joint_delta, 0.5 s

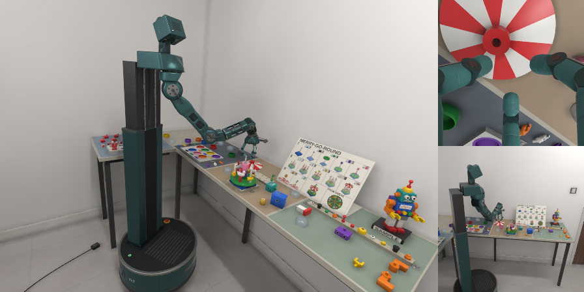R joints -41 36 78 21 -80 150, 462 381 877, -1 -1 -100, -28 -96 1, 44, tips 0 -30 152, 26 15 153, -26 15 153. Torso joints 656. Base. Camera 784 -993 1391, -36 88 -32, 91 40 9

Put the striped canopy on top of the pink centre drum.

R501547396499563487499t500500500i500500500m500500500 B500500500
